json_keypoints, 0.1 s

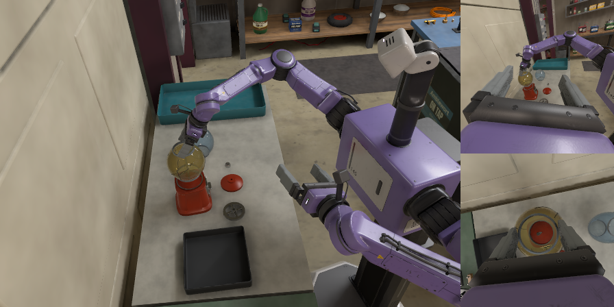R 627 -401 311, 51 -13 -85, -27 -96 -1, 80. L 413 77 559, 7 -99 -7, -92 -4 -38, 94. Base. Camera 735 632 1222, -19 -70 -69, -95 32 -6
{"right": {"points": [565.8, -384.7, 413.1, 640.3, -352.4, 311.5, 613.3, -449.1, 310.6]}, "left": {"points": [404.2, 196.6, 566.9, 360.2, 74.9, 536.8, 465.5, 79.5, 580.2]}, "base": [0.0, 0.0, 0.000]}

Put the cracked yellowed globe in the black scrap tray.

{"right": {"points": [565.5, -383.7, 472.9, 639.2, -354.4, 371.2, 613.8, -445.5, 370.5]}, "left": {"points": [403.9, 197.1, 566.9, 359.9, 75.4, 536.8, 465.2, 80.0, 580.2]}}
